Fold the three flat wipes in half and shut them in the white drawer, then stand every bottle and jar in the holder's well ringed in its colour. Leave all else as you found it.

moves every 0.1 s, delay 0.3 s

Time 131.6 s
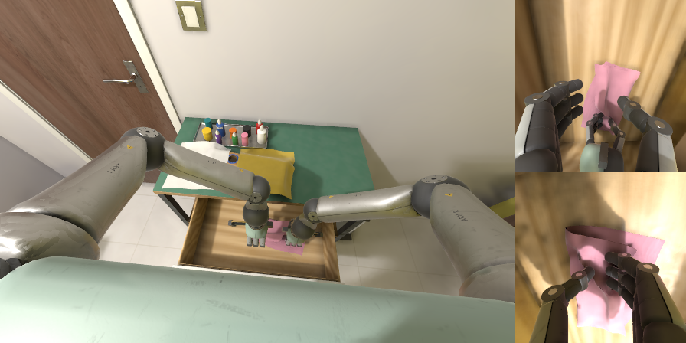C556 R536712315502598520491520403015t500482645i523516647m500516646r477516646e595594297 L498689309501600507509493599052t500536645i523466647m500466647r477466647e433585324 E505556

R500500497
R500499498
hold
hold
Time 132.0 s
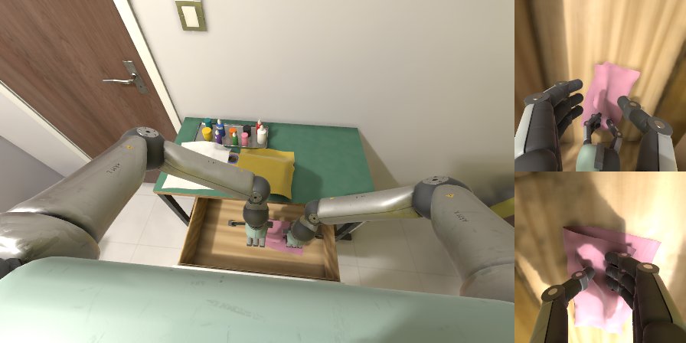C556 R536712314502598520491520403015t500482645i523516647m500516646r477516646e596595297 L498689309501600507509493599052t500536645i523466647m500466647r477466647e433585324 E505556

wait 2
R500499500t500498500i500503500m500503500r500502500
R500499501501500500500i500502500m500502500
R500499502t500496500i500504500m500505500r500504500
R500498502t500499500i500501500m500501501r500501501
R500498503t500496500i500504500m500504501r500504501
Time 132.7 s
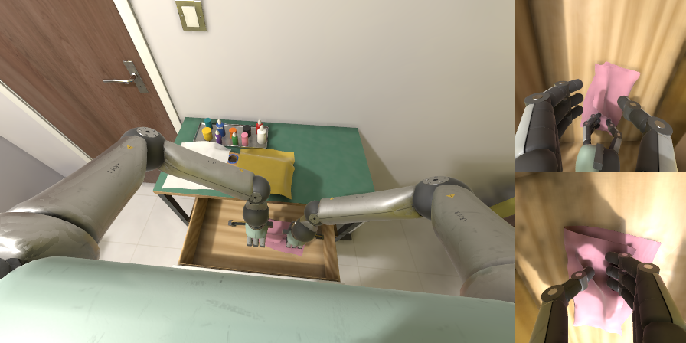C556 R536712314502598521491521403018t500481645i523517647m500517646r477517646e596594297 L498689309501600507509493599052t500536645i523466647m500466647r477466647e433585324 E505556

R500499503t500499500i500501500m500501500r500501500
R500498503501500500500t500495500i500504500m500504500r500504500
R500498502t500499500i500501500m500500499r500501500
R500498502t500496500i500504500m500503500r500504500
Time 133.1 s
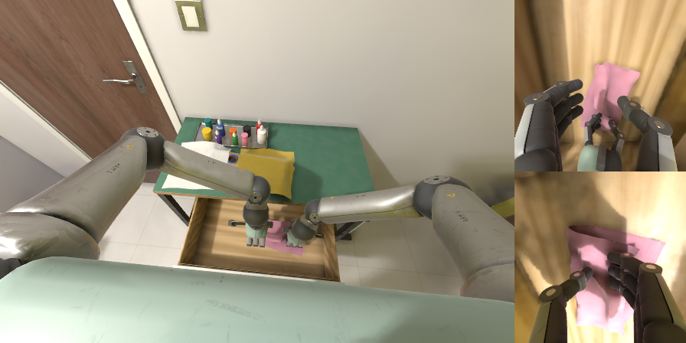C556 R536712315502598521491521403023t500479645i523520647m500520647r477520647e596594297 L498689309501600507509493599052t500536645i523466647m500466647r477466647e433585324 E505556

R500499503t500499500i500501500m500501500r500501500
R500499503t500496500i500504500m500504500r500504500
Rt500499500i500501500m500501500r500501500
R500498501t500496500i500504500m500504500r500504500
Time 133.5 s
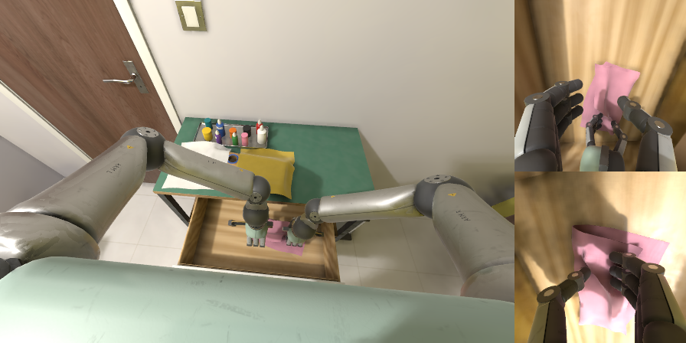C556 R537711317502598522491522403029t500476645i523523647m500522646r477523647e596594298 L498689309501600507509493599052t500536645i523466647m500466647r477466647e433585324 E505556

Rt500494500i500506500m500507500r500506500
R500499500499500500500t500492500i500508500m500508500r500508500
R500501500497500500500
R499502501494500500500
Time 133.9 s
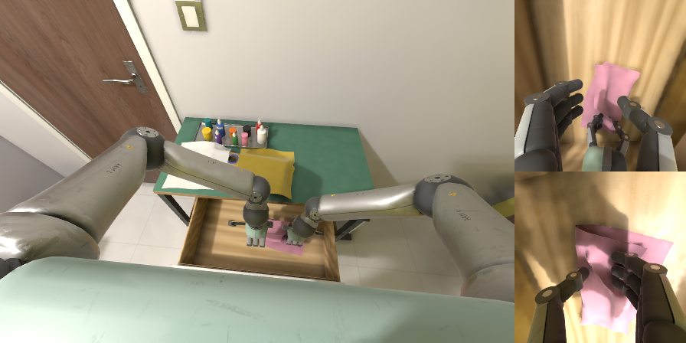C556 R537711317502598522491522403036t500472645i523527647m500526647r477527647e596593298 L498689309501600507509493599052t500536645i523466647m500466647r477466647e433585324 E505556

R499502501492500500500
R499502501491500501500m500501500
R500503501491500501500
R500502500492500501500r500502500
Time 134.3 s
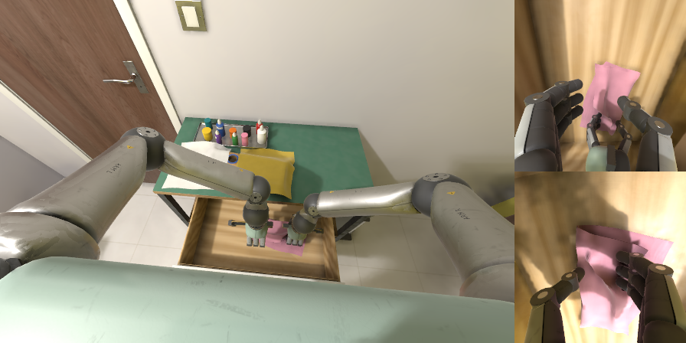C556 R537712318502599515491515402047t500467645i523532647m500532647r477531647e595593298 L498689309501600507509492599052t500536645i523466647m500466647r477466647e433585324 E505556

R500502500494500500500i500501500
R500501499497500500500
Rr500502500
R500500499i500501500
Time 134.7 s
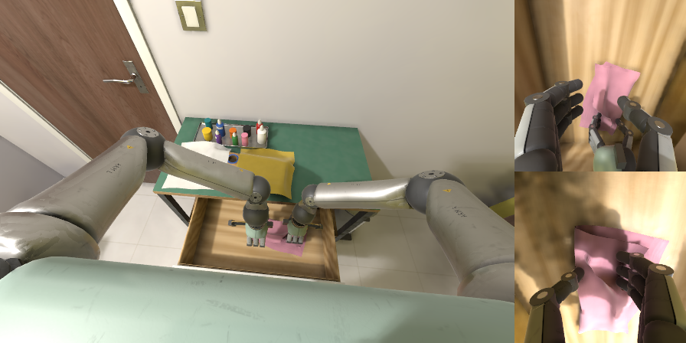C556 R537713318500600502490502400048t500466645i523532647m500532646r477532647e592593300 L498689309501600507509493599052t500536645i523466647m500466647r477466647e433585324 E505556

hold
Rm500501500
Rt500498499i500503500m500503500r500503500
R500500498i500504500m500504500
R500500497i500503500
R500500497t500497500i500505500m500505500r500505500
R500500497
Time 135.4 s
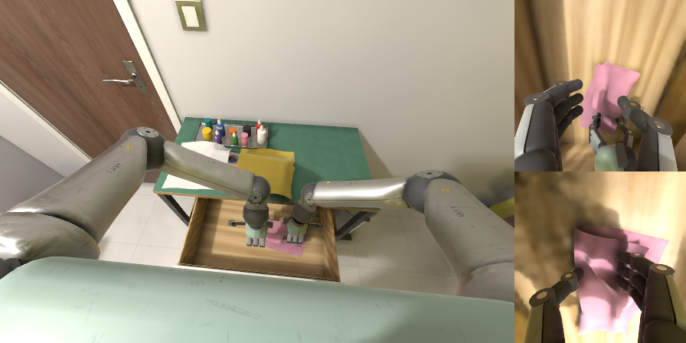C556 R537713318500600501490501400050t500465645i523534646m500534646r477534646e592593300 L498689309501600507509493599052t500536645i523466647m500466647r477466647e433585324 E505556

R500500497t500495500i500506500m500506500r500507500
R501500497i500504500m500504500r500504500
R501500497t500493500i500507500m500506500r500507500
R500500497i500504500r500504500
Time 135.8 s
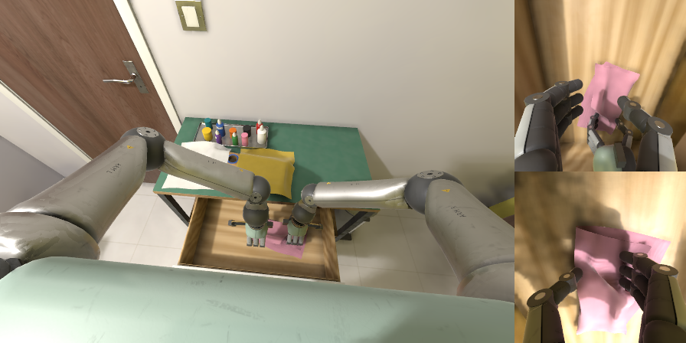C556 R537713317500600501490501400055t500464645i523537646m500537646r477537646e592593300 L498689309501600507509493599052t500536645i523466647m500466647r477466647e433585324 E505556

R500500497t500491500i500507500m500507500r500507500
R500500496t500497500i500504500m500504500r500505500
R500500496t500497500i500507500m500506500r500507500
R500500497
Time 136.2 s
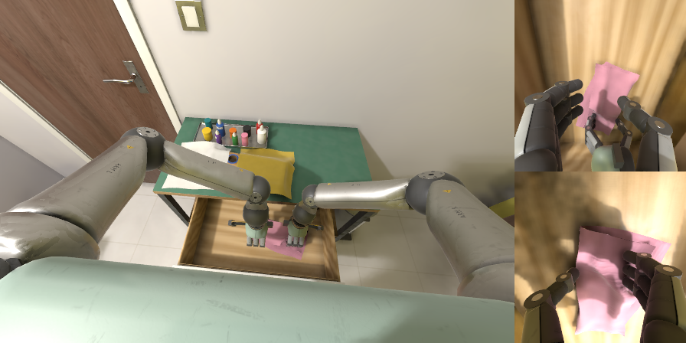C556 R537713316500600501490501400068t500457645i523543646m500543646r477543646e593593300 L498689309501600507509493599052t500536645i523466647m500466647r477466647e433585324 E505556

Rm500504500
Ri500501500m500501501r500502500
Ri500500501r500500501
Ri500499501m500499501r500499501
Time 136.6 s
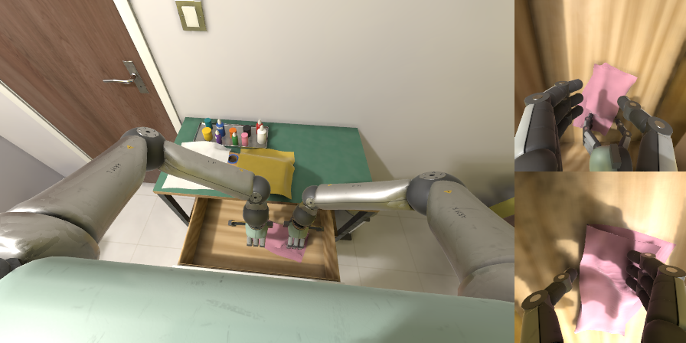C556 R537713315500600501490501400076t500455645i523548647m500548647r477548647e593594299 L498689309501600507509493599052t500536645i523466647m500466647r477466647e433585324 E505556

R499499499i500498501m500498501
R500495499i500497500m500498500r500498500
R500491499m500497500r500498500
R499487499i500498500r500498500
R499485498t500501501i500499500m500499500
R500483497t500500501m500501500r500500499e504490504
R500481495t500504500i500498500m500499500r500499500
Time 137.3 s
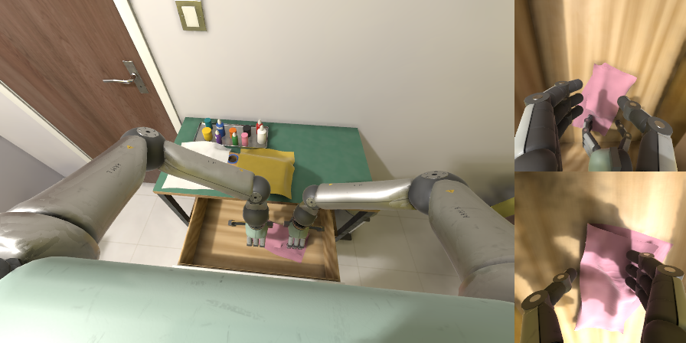C556 R537710315500600501490501400073t500455645i523546647m500546647r477546647e594592299 L498689309501600507509493599052t500536645i523466647m500466647r477466647e433585324 E505556

R500479494t500501500i500499500r500499500
R500478493499500500500t500503499i500495499m500496499r500495500
R500477492t500502500i500496500m500496500
R500478491t500503500i500499500m500499500r500499500
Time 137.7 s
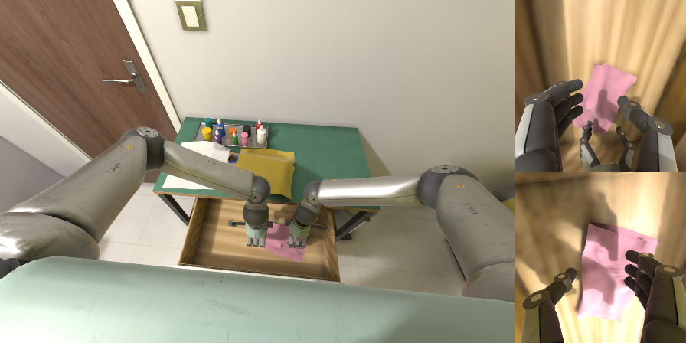C556 R537703313500600501491501400071t500456645i523545647m500545647r477545647e597587300 L498688309501600507509493599052t500536645i523466647m500466647r477466647e433584324 E505556

R500479492t500507499i500497500m500497500r500497500
R500480493t500503500i500497500m500497500r500497500
R500485494i500498500m500499500r500498500
R500489495t500505500i500496500m500497500r500496500
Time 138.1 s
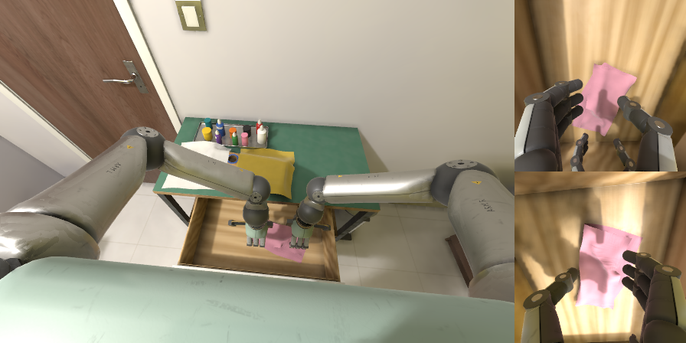C556 R537694310500600501490501400066t500458645i523541647m500542647r477541647e600584300 L498688309501600507509493599052t500536645i523466647m500466647r477466647e433584324 E505556

R500494497t500500501i500499500m500500499r500499500
Rt500499500i500499500m500498500r500499500
hold
hold
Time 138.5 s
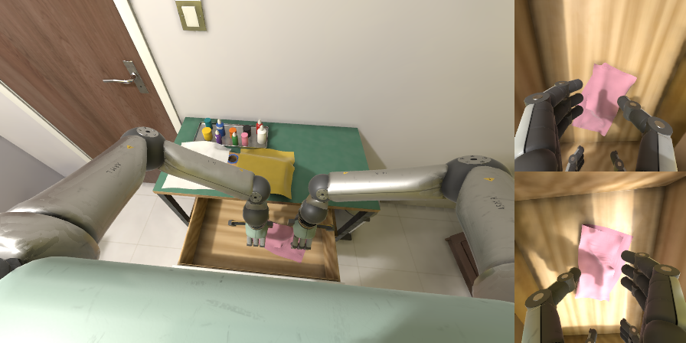C556 R538687308500600501491501400059t500462645i523538647m500539647r477538647e602581301 L498688309501600507509493599052t500536645i523466647m500466647r477466647e433584324 E505556

R499490499t500498500i500501500 L498491499499500500500t500502500i500499500m500498500r500498500
R498481499t500498500m500501500r500501500 L497481500498500500500t500501500
R498474500e500484506 L497474501497500500500t500503500i500497500m500496500r500496500e497482507
R497471499499500500500i500502500r500502500 L497471501497500501500t500501500i500499500m500499500r500499500e497478508
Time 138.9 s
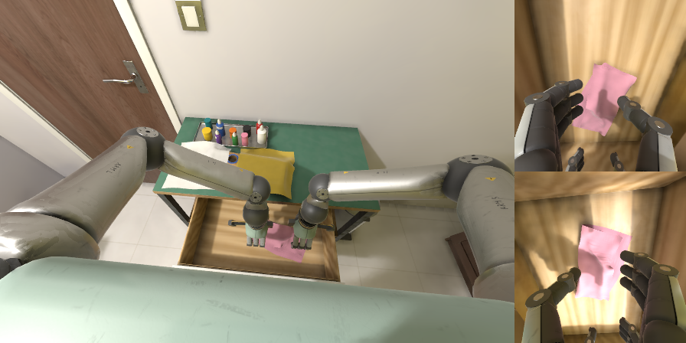C556 R538686308500600500491500400060t500461645i523538647m500538647r477538647e602580301 L497687309501600507509493599052t500536645i523466647m500466647r477466647e432584324 E505556

R496469499t500498500m500502500 L496469501497501501500t500504500i500496500m500496500r500496500e499471509
R496468500 L496468501497501500500t500502500i500499500m500499500r500499500e498467509
R497471500t500498500i500502500m500502500r500502500e497478508 L495471501t500505500i500495500m500496500r500496500e495473506
R496473500e495473510 L494473502498500500500e496475504
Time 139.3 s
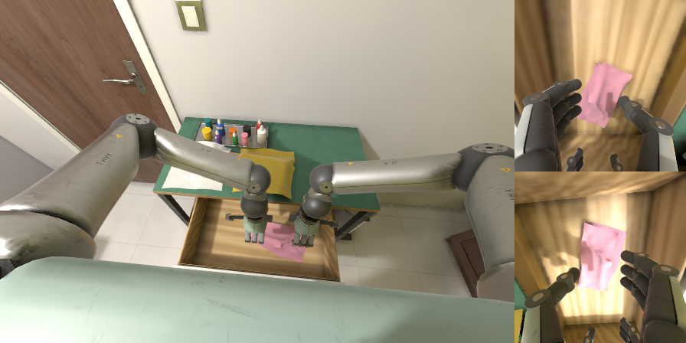C556 R537676308500600500491500400062t500459645i523539647m500539647r477539647e603575302 L496677310500600503509497600056t500537645i523464647m500464647r477464647e431578326 E505556

R494475503500501500500i500501500r500501500e492470511 L493475505i500497500m500497500e496471504
R493478507e490472510 L492478509499501500500e492473503
R493478513500501499500e491477508 L491478514500502500500e488479501
R491478519500502500500e492483506 L491478520
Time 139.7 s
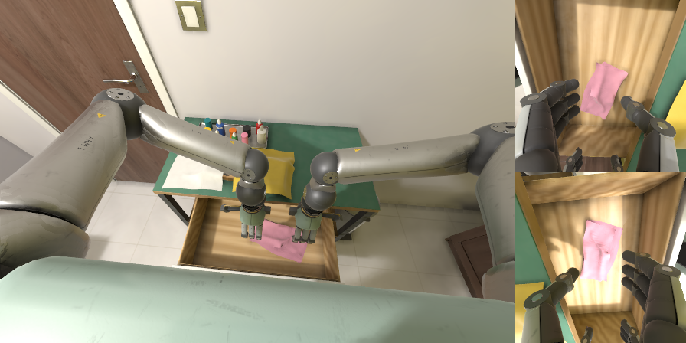C556 R535663308500600500490500400065t500458645i523541647m500541647r477541647e602565306 L494664311500600500510500600063t500541645i523460647m500460647r477460647e429565329 E505556

R490479524500502500500e489481507 L490479525500502500500
R491482526500502500500e486475507 L489481528500502500500
R491483530e484477507 L489483530500502500500
R491486530500501500500 L490486530
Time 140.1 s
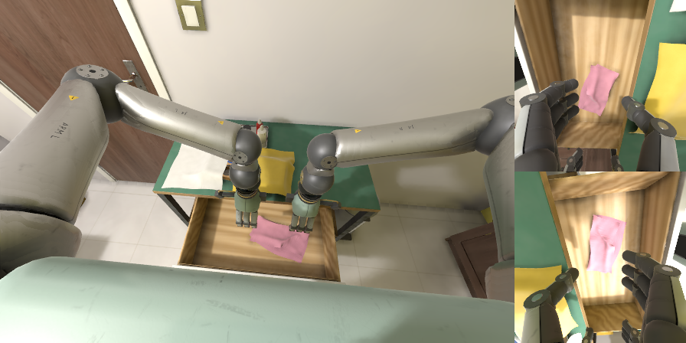C556 R532653315500600500488500401065t500458645i523541647m500541647r477541647e599554309 L491655319500600500512500599065t500542645i523459647m500460647r477460647e425554330 E505556

R492490530500501500500 L491490530501501501500
R493494528500501500500 L492494529
R494496529 L493497530500501500500
R495499529 L494499531
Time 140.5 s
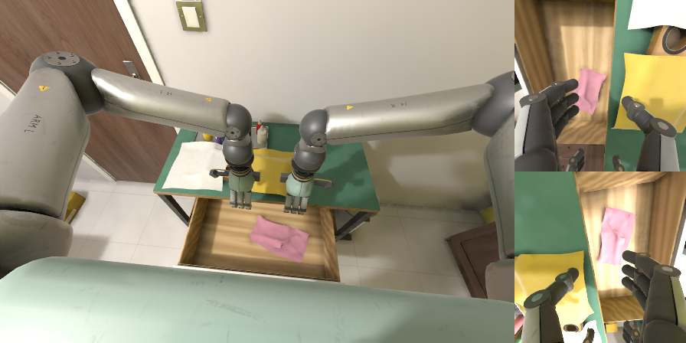C556 R528647328500600500486500401065t500458645i523541647m500541647r477541647e593546312 L486649332500600500514500599065t500542645i523459647m500460647r477460647e418548329 E505556

R495500532 L494500533
R495501534 L495501535501500500500
R496501534 L495501535
R497501533 L496501535
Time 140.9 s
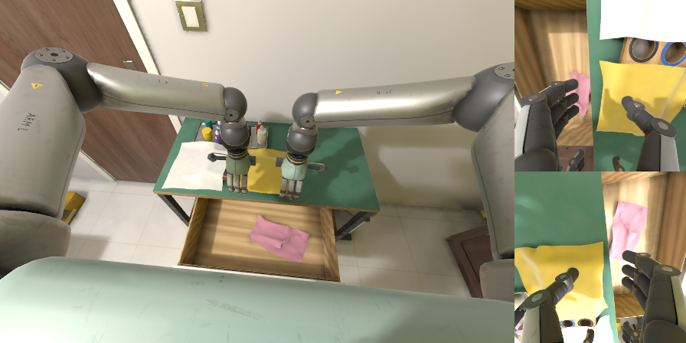C556 R525646343500600499485499401065t500458645i523541647m500541647r477541647e586546315 L483648348500600499515501599065t500542645i523460647m500460647r477460647e417547328 E505556

R498501531 L497501533
R498501527 L497501528
R498500522 L497500523
R499500515 L497500517
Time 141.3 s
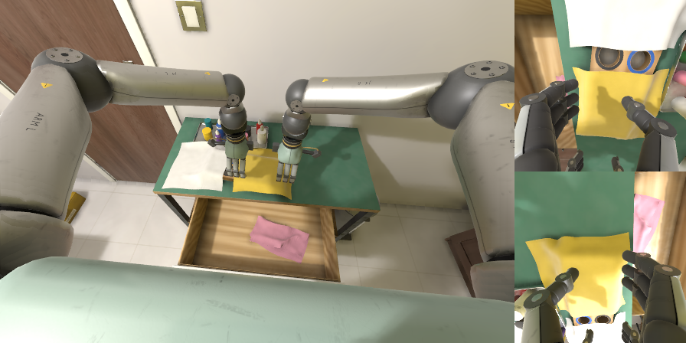C556 R524647357500600499485499401065t500458645i523541647m500541647r477541647e578547317 L481649363500600499515501599065t500542645i523459647m500460647r477460647e421547329 E505556

R499500508 L499499509
R500499502
hold
hold
